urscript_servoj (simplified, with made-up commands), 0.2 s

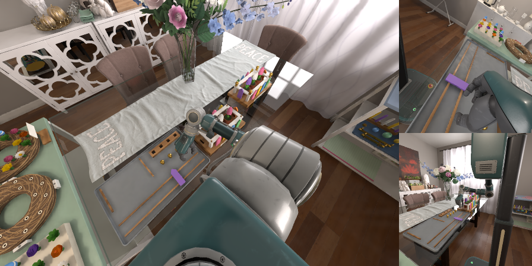R joints -9 34 -2 113 72 -95 -65, 300 -182 112, -18 1 -98, 4 100 0, 22, tips 15 21 125, 15 73 125, 6 44 74, -10 40 66, -21 39 60. Torso joints 810. Base. Head -46 60. Camera 97 -52 755, 34 -35 -87, -72 -69 0
servoj([-0.1630, 0.5989, -0.0397, 1.9758, 1.2574, -1.6516, -1.1263])
rq_move(195)
set_thumb([0.015, 0.021, 0.125])
set_index([0.015, 0.073, 0.125])
set_middle([0.006, 0.044, 0.074])
set_ring([-0.010, 0.040, 0.066])
set_little([-0.021, 0.039, 0.060])
set_torso([0.810])
set_base([0.000, 0.000, 0.0000])
set_head([-0.8031, 1.0506])

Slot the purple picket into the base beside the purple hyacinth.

servoj([-0.0327, 0.5088, -0.1900, 1.8612, 1.2047, -1.6844, -1.0430])
set_middle([0.006, 0.044, 0.073])
set_base([0.000, 0.000, 0.0001])
